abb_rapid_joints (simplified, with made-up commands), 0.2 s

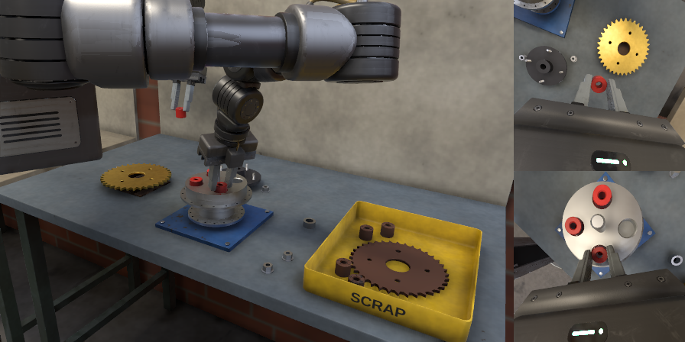R joints 90 23 -102 126 -60 -12 102, 395 -52 118, 1 35 -94, 100 -5 0, 27. L joints 113 43 -120 106 -71 33 7, 455 296 208, -28 -20 -94, -59 81 0, 28. Torso joints 751. Base. Camera 0 -787 471, 52 78 -36, 84 -54 3
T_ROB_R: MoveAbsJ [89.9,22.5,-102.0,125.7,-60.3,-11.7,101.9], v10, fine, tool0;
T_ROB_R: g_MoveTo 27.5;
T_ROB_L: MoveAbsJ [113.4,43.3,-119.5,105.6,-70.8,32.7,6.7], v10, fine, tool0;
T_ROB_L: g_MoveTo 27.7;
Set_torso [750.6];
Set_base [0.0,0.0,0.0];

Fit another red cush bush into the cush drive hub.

T_ROB_R: MoveAbsJ [89.6,22.4,-102.2,125.4,-60.2,-12.0,101.6], v20, fine, tool0;
T_ROB_R: g_MoveTo 42.4;
T_ROB_L: g_MoveTo 0.9;
